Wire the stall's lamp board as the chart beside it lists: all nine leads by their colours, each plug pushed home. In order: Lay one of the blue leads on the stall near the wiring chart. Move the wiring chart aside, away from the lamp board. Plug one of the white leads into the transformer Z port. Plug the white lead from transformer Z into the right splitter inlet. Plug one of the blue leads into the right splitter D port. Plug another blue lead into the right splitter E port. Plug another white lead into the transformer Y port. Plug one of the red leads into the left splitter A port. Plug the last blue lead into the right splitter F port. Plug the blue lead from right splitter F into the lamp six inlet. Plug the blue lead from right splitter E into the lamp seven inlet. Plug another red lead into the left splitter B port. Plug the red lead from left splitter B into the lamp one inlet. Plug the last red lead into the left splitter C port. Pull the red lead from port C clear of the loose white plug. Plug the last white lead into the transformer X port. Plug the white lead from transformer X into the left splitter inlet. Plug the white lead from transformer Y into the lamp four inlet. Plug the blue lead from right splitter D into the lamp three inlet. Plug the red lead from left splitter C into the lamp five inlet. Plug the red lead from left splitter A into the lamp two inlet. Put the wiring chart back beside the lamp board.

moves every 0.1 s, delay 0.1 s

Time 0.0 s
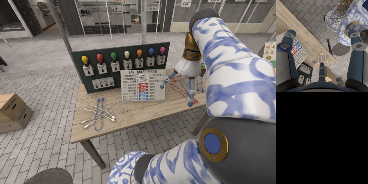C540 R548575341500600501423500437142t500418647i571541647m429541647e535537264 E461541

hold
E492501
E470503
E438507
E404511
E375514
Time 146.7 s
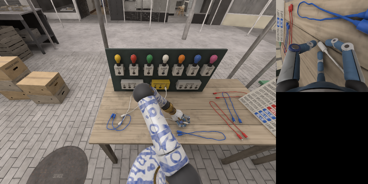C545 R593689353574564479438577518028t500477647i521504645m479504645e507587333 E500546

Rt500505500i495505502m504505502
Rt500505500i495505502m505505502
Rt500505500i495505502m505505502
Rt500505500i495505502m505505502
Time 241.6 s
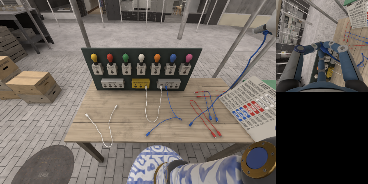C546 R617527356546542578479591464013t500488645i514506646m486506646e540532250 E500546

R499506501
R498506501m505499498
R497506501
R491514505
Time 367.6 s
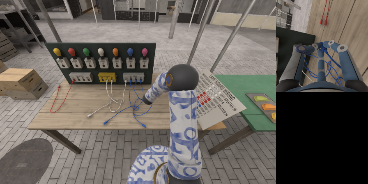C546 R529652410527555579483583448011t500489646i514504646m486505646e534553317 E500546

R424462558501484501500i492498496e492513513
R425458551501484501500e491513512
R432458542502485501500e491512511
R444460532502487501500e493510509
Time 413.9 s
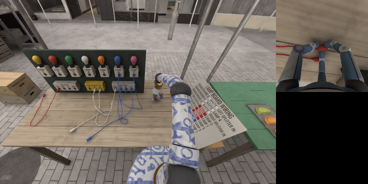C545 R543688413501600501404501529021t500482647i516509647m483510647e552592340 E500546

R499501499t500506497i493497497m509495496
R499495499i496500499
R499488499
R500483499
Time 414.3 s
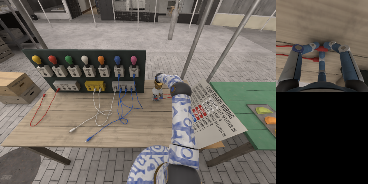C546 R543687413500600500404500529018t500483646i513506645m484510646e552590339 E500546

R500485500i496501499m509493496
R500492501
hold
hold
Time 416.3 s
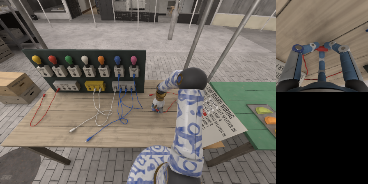C546 R541682373500600501461499592018t500483646i513508646m483509647e547557320 E500546

R499505494
R500511499
R500516500
R500514500
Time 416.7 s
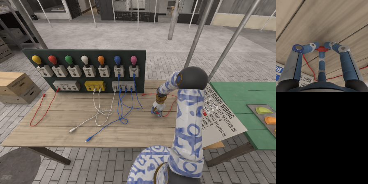C546 R540687370500600500467500594018t500483646i513508646m483509647e546559322 E500546

R500509500t500503499i498502499m507494496
R500504499t500501500i499500500m502498499
Rt500499500i501500500m499500500
Ri501501500m499500500
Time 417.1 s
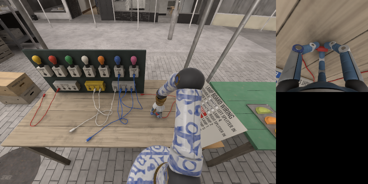C546 R540689371500600500467500594019t500482646i513507646m483509646e546561324 E500546

Rt500498499i502502500m498501500
Rt500498499i502503500m497501500
R500501500t500494500i507505501m494503501
Rt500488501i514509501m488507501
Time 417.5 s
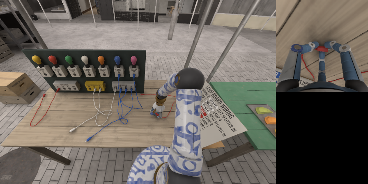C546 R540689370500600500467500594023t500480645i516509645m482510645e546561324 E500546

Ri516510501m485509501
Ri515509500m486509501
Rt500497500i511507500m489507501
hold
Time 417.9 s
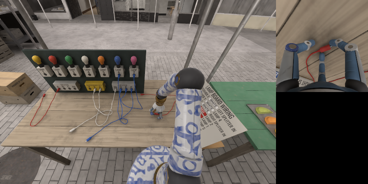C546 R540689370500600500467500594051t500469646i531518646m471517645e546561324 E500546

Ri499500501m499500502
Rm502499501
Ri497498501
Ri496497500m502499500
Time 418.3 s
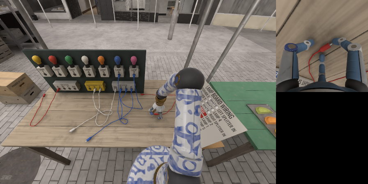C546 R540689371500600500467500594055t500468646i533520647m470517646e546561324 E500546

Ri496497500
Ri495497500
Rt500501500i498499499
Rt500505499i494497498m506497499
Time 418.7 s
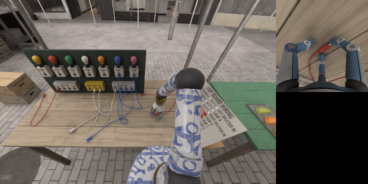C546 R540689371500600500467500594052t500468646i531518647m470517646e546561323 E500546

R500501500t500507499i492495498m509495498
R500495499i493496498
R500487500i496498499m505497499
R500478500t500496501i502501502m497502502
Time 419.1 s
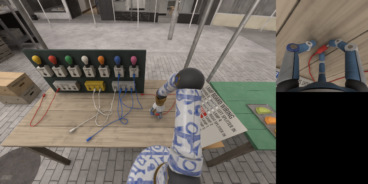C546 R541687370500600500467500594037t500474645i524514644m478513644e546559322 E500546

R500473500t500499501i502501502m498501502
R500467500t500500501i499499502m500500502
R500464500t500499500i499500500m500500501
R500475500t500503499i495497498m505497498
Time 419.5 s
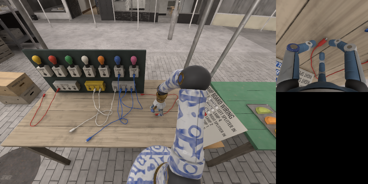C546 R540675370500600500467500594039t500473646i525514647m476514647e546552315 E500546

Rt500501500i498499500m501499500
Rt500502500i497498500m504498499
Rt500504499i494497498m506496498
Rt500500501i500500501m499501501
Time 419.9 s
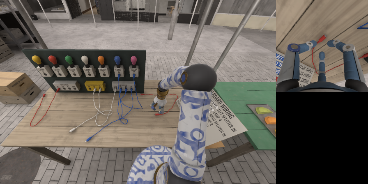C546 R540671370500600500467500594031t500475646i520512646m480511645e546551314 E500546

Rt500499501i502501501m497502501
R500500501
hold
hold
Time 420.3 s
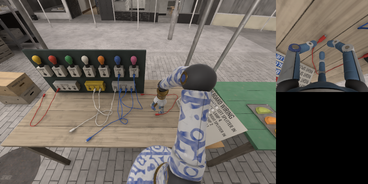C546 R540671371500600500467500594035t500475647i522513646m478513646e546551314 E500546

hold
R502501500499502501500
R507504498496514503500
R516508494490535507500e519512509
R522512492483556512500e532520514
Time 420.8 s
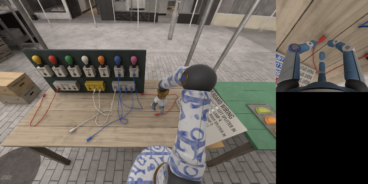C546 R542672370497600496480503598035t500475647i522513646m478513647e550554316 E500546

R525512494476571517500e542527516
R524508500471578521500e547532514
R523501507470576524500e550534509
R523496513472565525500
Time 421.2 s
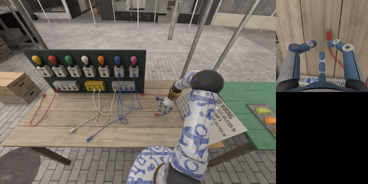C546 R552676368454587485571547552035t500474647i522513647m477513647e567565321 E500546

R521493514479549522500
R514494510487529515500
R507497504495512507500
R502500501499503502500
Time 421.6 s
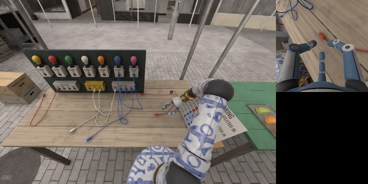C546 R557673373431572495572569505035t500474647i522513647m477513647e578573321 E500546

hold
hold
R487509498
R474518497500501500500
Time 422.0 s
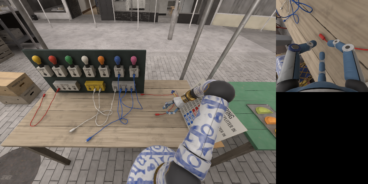C546 R557674373431572496572569504035t500474647i522513647m477513647e578573321 E500546

R468522496
R471520496
R481513497
R493505499
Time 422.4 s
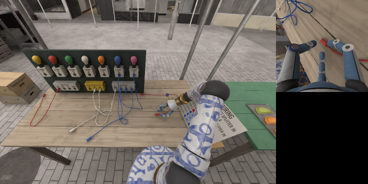C546 R544683371430572496572570503035t500474647i522513647m477513647e575575324 E500546

hold
hold
R503501511
R506503520
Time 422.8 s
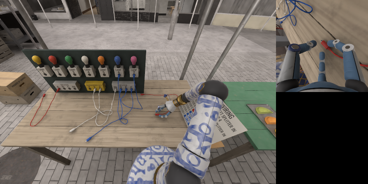C546 R545683373430572497572570503035t500474647i522513647m477513647e575576325 E500546

R505507516
R501511505
R496509500
R492505499
